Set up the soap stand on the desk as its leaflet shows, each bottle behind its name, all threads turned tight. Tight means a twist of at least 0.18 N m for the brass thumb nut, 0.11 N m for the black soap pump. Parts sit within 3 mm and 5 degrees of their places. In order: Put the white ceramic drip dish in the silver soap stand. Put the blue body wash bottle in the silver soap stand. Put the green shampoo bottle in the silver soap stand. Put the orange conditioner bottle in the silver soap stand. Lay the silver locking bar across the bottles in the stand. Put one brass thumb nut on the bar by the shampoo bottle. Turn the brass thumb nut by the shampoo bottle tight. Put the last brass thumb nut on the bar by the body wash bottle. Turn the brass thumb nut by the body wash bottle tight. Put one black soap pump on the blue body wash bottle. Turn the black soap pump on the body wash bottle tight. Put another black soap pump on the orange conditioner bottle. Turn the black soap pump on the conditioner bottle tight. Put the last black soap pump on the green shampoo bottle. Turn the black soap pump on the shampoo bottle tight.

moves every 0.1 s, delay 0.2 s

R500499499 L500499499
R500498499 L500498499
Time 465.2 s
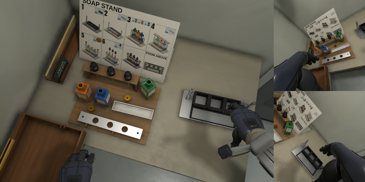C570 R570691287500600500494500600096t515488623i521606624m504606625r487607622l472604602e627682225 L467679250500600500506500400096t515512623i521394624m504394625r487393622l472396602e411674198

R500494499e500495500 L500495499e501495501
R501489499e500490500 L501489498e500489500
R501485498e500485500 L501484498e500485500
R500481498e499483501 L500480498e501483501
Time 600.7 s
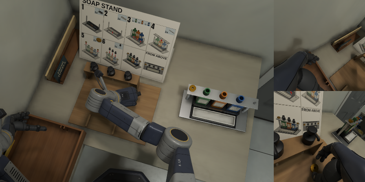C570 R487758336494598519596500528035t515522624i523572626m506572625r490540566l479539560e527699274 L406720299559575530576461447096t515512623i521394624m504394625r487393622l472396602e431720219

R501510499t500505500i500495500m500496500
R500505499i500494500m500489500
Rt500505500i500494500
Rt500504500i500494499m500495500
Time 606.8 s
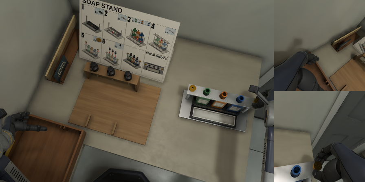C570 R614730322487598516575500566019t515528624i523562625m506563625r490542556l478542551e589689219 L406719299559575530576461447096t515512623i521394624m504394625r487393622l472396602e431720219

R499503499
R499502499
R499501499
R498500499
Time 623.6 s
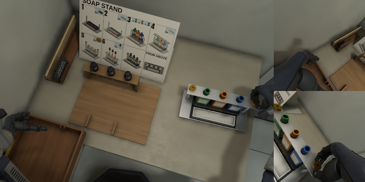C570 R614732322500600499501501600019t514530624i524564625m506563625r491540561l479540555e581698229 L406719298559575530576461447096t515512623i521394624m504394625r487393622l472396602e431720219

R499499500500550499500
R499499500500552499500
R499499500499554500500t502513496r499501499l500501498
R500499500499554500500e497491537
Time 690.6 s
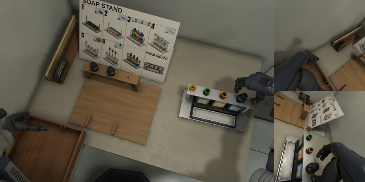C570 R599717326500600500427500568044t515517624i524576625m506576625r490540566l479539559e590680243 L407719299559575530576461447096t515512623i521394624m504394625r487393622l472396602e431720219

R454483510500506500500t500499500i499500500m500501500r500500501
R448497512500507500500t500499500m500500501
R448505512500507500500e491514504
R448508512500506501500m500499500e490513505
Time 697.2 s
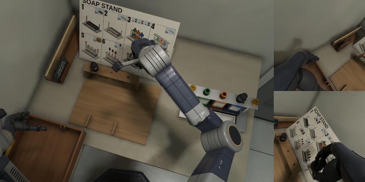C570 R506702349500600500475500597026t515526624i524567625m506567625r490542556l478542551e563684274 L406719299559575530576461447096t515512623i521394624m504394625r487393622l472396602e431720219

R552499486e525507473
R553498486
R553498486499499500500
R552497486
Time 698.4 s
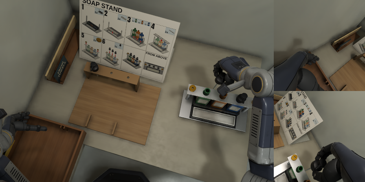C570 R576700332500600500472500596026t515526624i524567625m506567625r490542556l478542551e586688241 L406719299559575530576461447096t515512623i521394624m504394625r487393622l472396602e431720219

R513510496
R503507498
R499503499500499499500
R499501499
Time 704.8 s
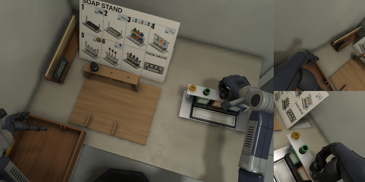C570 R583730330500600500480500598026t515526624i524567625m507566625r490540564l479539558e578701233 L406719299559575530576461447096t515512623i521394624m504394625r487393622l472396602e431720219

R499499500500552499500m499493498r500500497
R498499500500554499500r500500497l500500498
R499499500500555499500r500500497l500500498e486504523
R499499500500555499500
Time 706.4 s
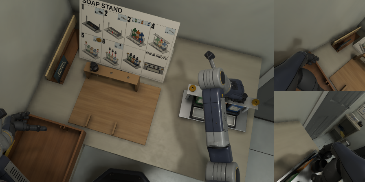C570 R583730330500600499599500514046t515516625i523577625m506577625r490539562l479539557e564703252 L406719299559575530576461447096t515512623i521394624m504394625r487393622l472396602e431720219

R499499499500477500500
R500500499500456500500r500500502l500500501e509511465
R500499498501447500500
R500499498501446500500r500501501
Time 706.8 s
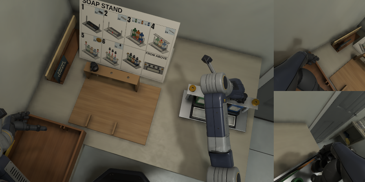C570 R583730330500600499588501547047t515516625i523577625m506578625r490539564l479539559e566706244 L406720299559575530576461447096t515512623i521394624m504394625r487393622l472396602e431720219

R500499499501446500500r500501501e514497473
R499499500500446501500
R500499499500446501500
R501499499501445501500
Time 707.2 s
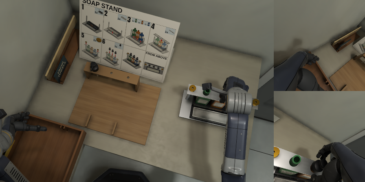C570 R583730330500600498525502597047t515516625i523577625m506578625r490540566l478539559e572705233 L406719299559575530576461447096t515512623i521394624m504394625r487393622l472396602e431720219

R501498499501446501500
R500498499501446501500t500505500i500496500m500496500
R499498500501446501500m500495500
R499498500501449501500t500509500i500492500m500491500
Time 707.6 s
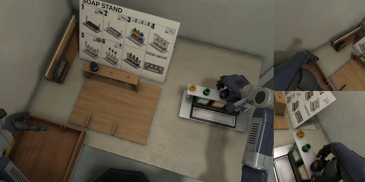C570 R584730330501600499445501584045t515517625i523576625m506577625r490540566l478539559e582695238 L406719299559575530576461447096t515512623i521394624m504394625r487393622l472396602e431720219

R499498500501469501500t500502500i500498501m500498500
R499498499500490500500t501506499i500498500m500498499r500500499l500500499
Rt501511498i500495499m500495498r500500497l501500497
Rt501515496i499492498m500492498
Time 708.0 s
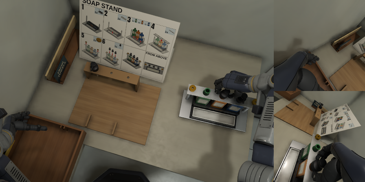C570 R583730330500600500413500548033t515523624i523571626m506571625r490540566l478539559e584686249 L406720299559575530576461447096t515512623i521394624m504394625r487393622l472396602e431720219

R499499499t501512497r500500497l501501497
Rt501512497i499493499r500500497l501500498
R499499500500504500500m500495499l500500498
R499499499500523500500r500500497l500500498e500513478
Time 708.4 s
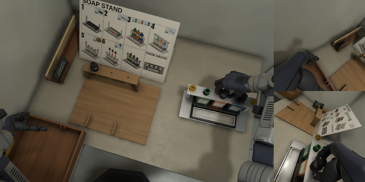C570 R583730330500600499413500549026t515527624i523569625m506567624r491540562l479540556e584686249 L406719299559575530576461447096t515512623i521394624m504394625r487393622l472396602e431720219

R499500499500543499500l500500498
R499500499500552499500i499493498r500501497l500501498
R499499499501554500500
R498499500501553500500
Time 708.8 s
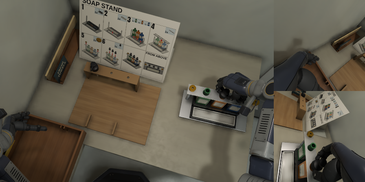C570 R584730330501600499451501587026t515527624i524568625m506567625r491540559l479540553e581695237 L406719298559575530576461447096t515512623i521394624m504394625r487393622l472396602e431720219

R498499500500552500500r499501499l500501499
R499499500500553500500e482515502
R499500501500554499500
R499500501500554499500t503513497i499495499r500501499l500501499
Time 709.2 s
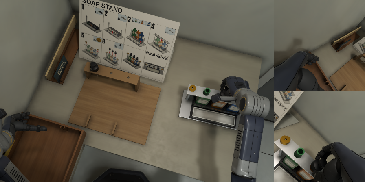C570 R583730330499600500529501596026t514526624i524568625m506566625r490541557l478541552e572705232 L406719299559575530576461447096t515512623i521394624m504394625r487393622l472396602e431720219

R499499501500554500500e490498532
R500500501499554500500
R500499501499552499500t503511497i500496499m500497499r500501499
R499499500499534499500t501505499i500499500m500499500r500501500
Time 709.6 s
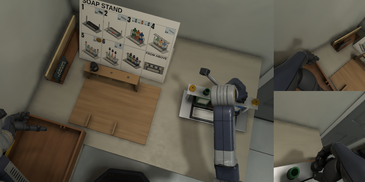C570 R583730330499600500590501544026t513526624i523567625m506566624r490542556l478542551e567706244 L406719299559575530576461447096t515512623i521394624m504394625r487393622l472396602e431720219

Rt501500500i500501500m500501500r500499500
R500499500499502500500t501498500i500502500m500502500
R500499500499498500500t501497500i500504500m500503500
R500500499499480500500t501496500i500505500m500504500e507503485
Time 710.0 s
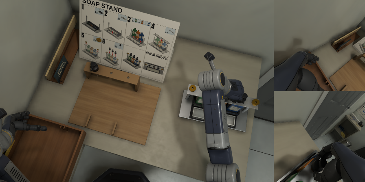C570 R583730330500600501599500515029t513524624i524568625m506568625r490542556l478542551e565704251 L406719299559575530576461447096t515512623i521394624m504394625r487393622l472396602e431720219

R499500499499458500500t501492500i500507500m500508500r500499502l501498502
R499500498500447500500i500506500r500499506l500499503
R500499497500446500500t501496500m501505500l501498506e511504464
R500499498500446500500l500499503
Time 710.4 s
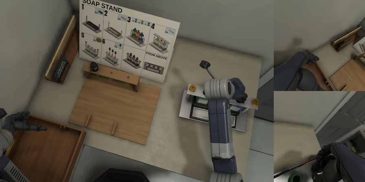C570 R583730330500600499578500563044t514517624i524576625m506576625r490540559l478541553e568707240 L406719299559575530576461447096t515512623i521394624m504394625r487393622l472396602e431720219

R500499500500445501500r500500502l501498503
R499500500500446501500r500500502l500499503
R500499499501448501500r500500502
R500499499501447501500r500500502
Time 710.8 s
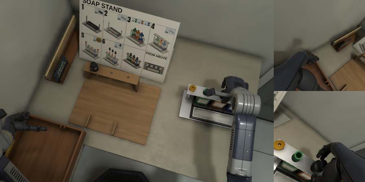C570 R583730330500600498507501600046t514516624i524577625m507577625r490540563l479539557e575703232 L406719299559575530576461447096t515512623i521394624m504394625r487393622l472396602e431720219

R500499499501446501500r500500502l500500501
R500498499500446501500e518467534
R499498500500447501500t500502500i500498500m500498500
R499497500501464501500t500511500i500490500m500490500
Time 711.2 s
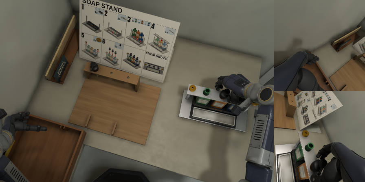C570 R584731330501600499432501574047t515516624i524577625m507577625r490540565l478539559e584691241 L406719299559575530576461447096t515512623i521394624m504394625r487393622l472396602e431720219

Rt500512500i500489500m500489500
R499498498500498500500t500511500i500490500m500490500
Rt501501500i500501500m499500500
Rt501506498i499499499m500500499r500500498l501501498
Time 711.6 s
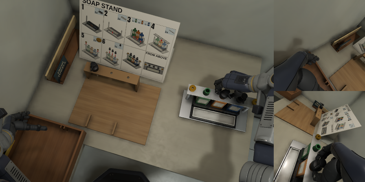C570 R584730330500600500413500548027t514525625i524568625m507567625r490540566l478539559e585685249 L406719299559575530576461447096t515512623i521394624m504394625r487393622l472396602e431720219

Rt502511496i499496498m500498498r500500497
Rt501511497i499494498m500496498l501501497
Rt501511498i499491499m500494499r500500497
Rr500500497l500500498
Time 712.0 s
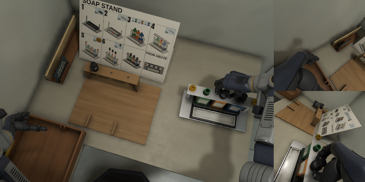C570 R584730330500600500413500549026t515527623i523569625m506567624r490540563l479540557e585685249 L406719299559575530576461447096t515512623i521394624m504394625r487393622l472396602e431720219

R499499499500509500500r500500497l500500498
R499500499500530500500t502513497r500500497l500500498
R499500498500546499500l500501498e494527461
R499500498500551499500r500501497l500501498
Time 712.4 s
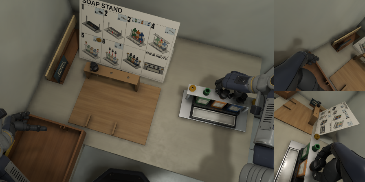C570 R584730330500600499425500566025t514526624i523567626m507566625r490540560l479540554e584690244 L406719299559575530576461447096t515512623i521394624m504394625r487393622l472396602e431720219

R498500499500552500500
R498500500500552500500l500501498
R498500500500551500500r499501499
R498500500500551499500
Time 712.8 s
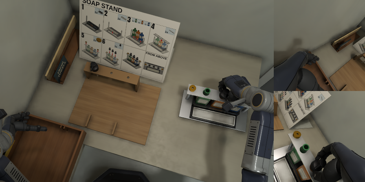C570 R584730330499600499493501600025t514526624i523567626m507566625r491541557l479541552e578701231 L406719298559575530576461447096t515512623i521394624m504394625r487393622l472396602e431720219

R498500500500552499500e484511514
R499500500500553499500r500502499
R499500500499554499500
R499500501499555499500e490492541
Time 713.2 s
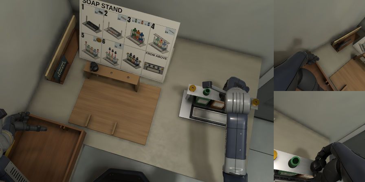C570 R584730330499600500567501575025t513526624i523567625m507566625r490542556l478542551e570706236 L406719298559575530576461447096t515512623i521394624m504394625r487393622l472396602e431720219

R499500501499551499500t503510498i500495499m499497499
R499500501500531499500t502504500i500499500m500499500
R499500501500507499500t501500500i500501500m500501500r500499500
R500500500499480500500t502498500i500503500m501502500
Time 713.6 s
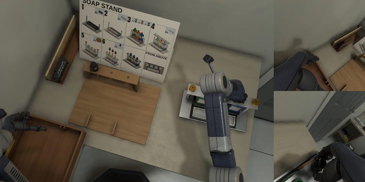C570 R583730330500600501599500516026t512525624i523566626m506566625r490543556l478542551e566703251 L406720299559575530576461447096t515512623i521394624m504394625r487393622l472396602e431720219

R500500499499458500500t502497500i500504500m500503500e511507468
R500500499500449500500t501497500i500504500m500504500
R499499498500448500500
R499499498500448500500t501499500i500502500m500502500r500499502l500499501e513497473
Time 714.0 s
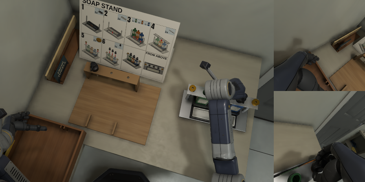C570 R583731330500600500578501562033t513522624i523570626m506569625r490542556l478542551e569706240 L406719299559575530576461447096t515512623i521394624m504394625r487393622l472396602e431720219

R499500499500448500500t501500500m500501500r500499504l501497503
R500499499500449500500t501500500m500501500l500498505
R500499499501452501500t501505500i500495500m500496500r500499508l501499507
R501499499501470501500t501506500i500494500
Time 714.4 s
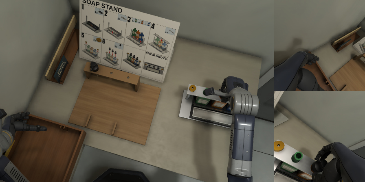C570 R583731330501600499511501599036t514521624i523572626m506572625r490541559l479539554e576702231 L406719299559575530576461447096t515512623i521394624m504394625r487393622l472396602e431720219

Ri500494500m500496500
Rt500499500i500495500m500496501l500500501
Rt500504499i500498499m500499500
Rt500511498i500496499m500497499r500500498l500500498
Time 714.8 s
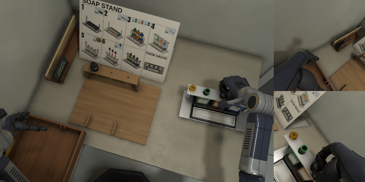C570 R583731330500600500485500599029t516523625i524566626m506567625r490540566l479539559e579700231 L406719299559575530576461447096t515512623i521394624m504394625r487393622l472396602e431720219

Rt501517496i499495498m500496497r500500497
R499499499500503500500i499494498m500495498l501500497
R499499500500521500500t500516496i499492498m500494498r500500497e495506497
R499499500500541500500r500500497l501501498
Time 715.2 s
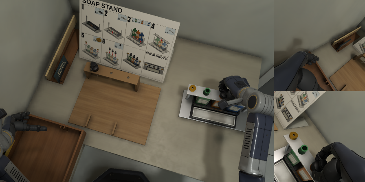C570 R583731330500600500487500599026t516525624i524566625m507567625r490540563l479539557e578700231 L406719299559575530576461447096t515512623i521394624m504394625r487393622l472396602e431720219

R499499500500550499500t501515496m499493498l501501498
R499499500500552499500t502515496i499493498r500500497l500500498
R500499499500552499500t503515496l500500498e486504525
R500499499500552499500
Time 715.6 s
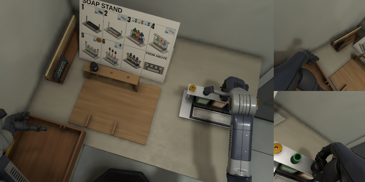C570 R583731330499600500553501585026t514526624i524565625m506567625r490540560l479540554e571706234 L406719299559575530576461447096t515512623i521394624m504394625r487393622l472396602e431720219

R500499499500552500500r500501498l500501498
R499499499500549500500t502511498i499495499m500495499e492488541
R499499499499531499500t501504500i500498500m500498500r499500500l501500500
Rt500499500i500501500m500501500r500499501l500499501
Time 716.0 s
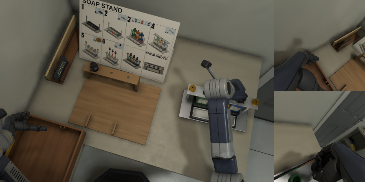C570 R583731330499600501597501524026t515526624i524566625m506567625r491541557l479541552e567703249 L406719299559575530576461447096t515512623i521394624m504394625r487393622l472396602e431720219

Rt500498500i500502500m500502500
R499499499t500497500i500503500m500503500
Rt500496500i500504500m500504500
Rt500493500i500510500m500508500r500500503l500500502
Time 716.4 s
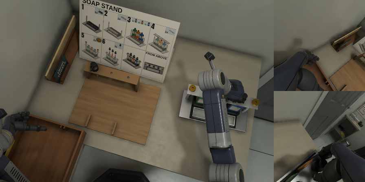C570 R583731330500600500599500515031t514523625i524568626m506570625r491540558l478540553e567702251 L406719299559575530576461447096t515512623i521394624m504394625r487393622l472396602e431720219

Rt501494500r500500504l501498503
Rr500499503l500500504
Rr500500502l500500503
R500499499500497500500r500500502l500501503
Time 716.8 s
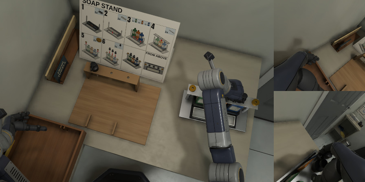C570 R583731330500600500599500515046t515516625i524578626m506577626r491540562l479538556e567702251 L406719299559575530576461447096t515512623i521394624m504394625r487393622l472396602e431720219

R500499499500477500500
R500500499500456500500r500500502
R500500498500448500500e511508460
R499499498501446501500r499500502l500500501
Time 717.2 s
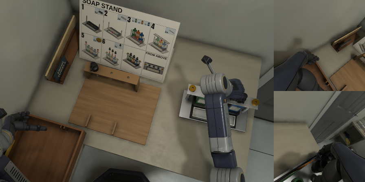C570 R583731330500600499588501547047t515516625i524578626m506577626r491540564l479539559e568705244 L406720299559575530576461447096t515512623i521394624m504394625r487393622l472396602e431720219

R499499499501446501500r499501501
R500499500501448500500e518490481
R500499499501449500500
R500499499501448501500
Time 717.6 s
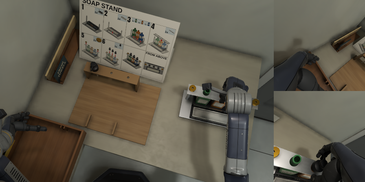C570 R583731330500600499526501596047t515516625i524578626m506577626r490540566l478539560e575704231 L406719299559575530576461447096t515512623i521394624m504394625r487393622l472396602e431720219

R500498499501448501500
R500498499500448501500t500502500i500498500m500498500
R499499500500447501500t500503500
R499498500501447501500t500507499i499496499m500496499r500500499l501500499
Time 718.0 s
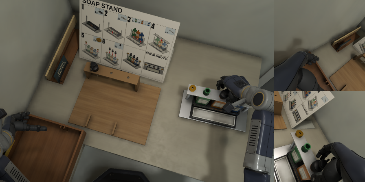C570 R584731330501600499450501587046t515516625i524578626m506577626r490540566l478539560e583694236 L406719299559575530576461447096t515512623i521394624m504394625r487393622l472396602e431720219

R499497500501463501500t500505500i500495500m500495500r500500501l501500500
R499498500501485500500t500511500i500488500m500489500r500500501
R499499498t500503500i500499500m500499500r501500500
Rt500508498i499498499m500498499r500500497l500500498
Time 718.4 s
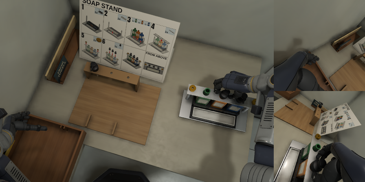C570 R584731331500600500412500548032t515523625i524571626m506570625r490540566l479539560e585685249 L406720299559575530576461447096t515512623i521394624m504394625r487393622l472396602e431720219

Rt501511497i499497498m500498498
Rr500500497l501500497
Rt501511498i500493499m500494499r500500497
Rr500500497l501500498
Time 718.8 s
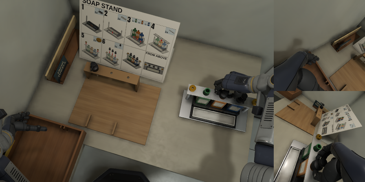C570 R584731330500600500413500548027t515528624i523570625m506568624r490540563l479539558e585685248 L406719299559575530576461447096t515512623i521394624m504394625r487393622l472396602e431720219

R499499499500507500500t501511497i499493499r500500497l500500498
R499500499500527500500t501512497i499492499m500494499r500500497l500500498e501514475
R499500499500545500500i499493499l500500498
R499500499500552500500t502513497r500501497l500501498
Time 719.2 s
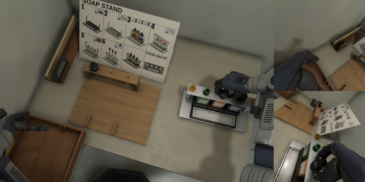C570 R583731330500600499423500564026t515527624i524569625m506567625r490540560l479540555e585688243 L406719299559575530576461447096t515512623i521394624m504394625r487393622l472396602e431720219

R499500499500552500500
R499500500500551500500
R498500500500550499500m500495498r499501499l500501498
R498500500500550499500
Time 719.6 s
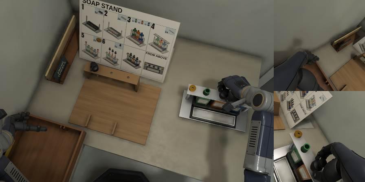C570 R584731330499600499491501600025t514527624i524568625m506566625r491541557l479541553e580699231 L406719298559575530576461447096t515512623i521394624m504394625r487393622l472396602e431720219

R499500500500551499500e484512513
R499500500500553499500r500502499
R499500501500554499500
R500500501500554499500e489493540
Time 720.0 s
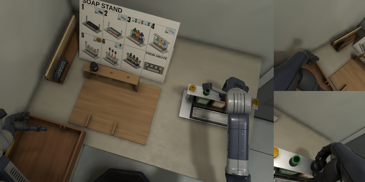C570 R583731330499600500563501577026t514526624i524567625m506566625r490542556l478541551e572705235 L406719299559575530576461447096t515512623i521394624m504394625r487393622l472396602e431720219

R500500501499553499500t503512497i499496499m500497499
R500499500499536499500t502505499i500498500m500499500
Rt501500500i500501500m500501500
R500499500500485500500t501498500i500502500m500501500
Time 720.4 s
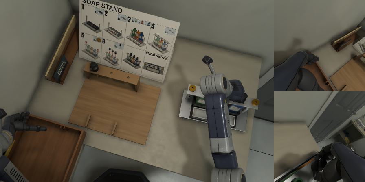C570 R583731330500600500599500517026t513526624i524567625m506567625r490543556l478541551e567702250 L406720299559575530576461447096t515512623i521394624m504394625r487393622l472396602e431720219

R500500500500460500500t501497500i500503500m500503500e511507468
R500500498500448500500t501497500i500504500m500503500
R499499498500446500500
R499499499500446500500r500499501l500499501e515497471
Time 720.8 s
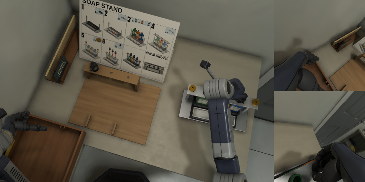C570 R583731330500600500580500560033t514522624i524570625m506570625r490543556l478541551e570705239 L406719299559575530576461447096t515512623i521394624m504394625r487393622l472396602e431720219

R500499499500447500500t501504500i500498500m500498500r500497510l501498509
R501499499501465500500t501506500i500495500m500495500
R500499499501487500500
Rt501500500i500495500m500495500
